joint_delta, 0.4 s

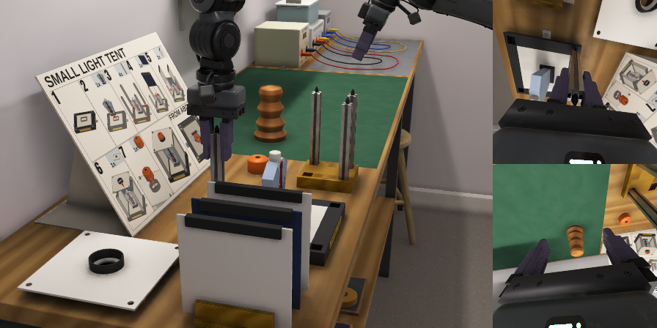R joints -18 14 -14 136 28 -94 -8, 366 -233 268, 37 1 -93, 0 100 1, 94. L joints 85 44 -119 72 -58 6 29, 536 394 195, 0 1 -100, 100 -1 0, 24. Torso joints 726. Base. Camera 151 1441 606, 28 -89 -36, -95 -30 -1

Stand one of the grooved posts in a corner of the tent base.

L489494500489508500498476
